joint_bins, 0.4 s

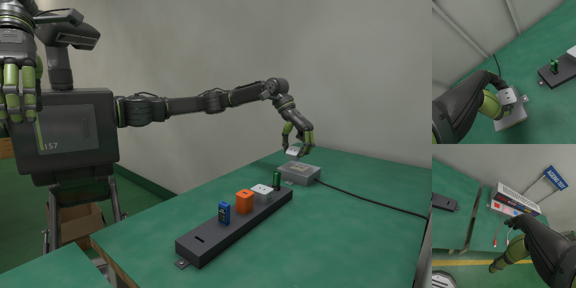R joints 128 22 -82 100 -88 98 -102, 421 -20 285, 0 0 -100, 100 0 0, 96, tips 15 -12 123, 21 106 124, 4 106 125, -13 107 122, -28 104 102. L joints 86 100 -71 82 90 -69 5, 376 649 103, 2 -9 -100, -93 -36 1, 34, tips 16 -20 124, 24 -69 125, 7 -69 125, -10 -43 56, -22 -42 51. Torso joints 255. Base. Camera 966 71 358, -86 43 -28, 44 90 1

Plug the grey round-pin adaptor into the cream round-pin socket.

128 128 128 128 128 128 128 255 128 128 128 128 128 128 128 128 128 128 128 128 128 128 128 132 118 118 62 197 123 81 53 128 128 128 128 128 128 128 128 128 128 128 128 128 128 128 128 128 128 128
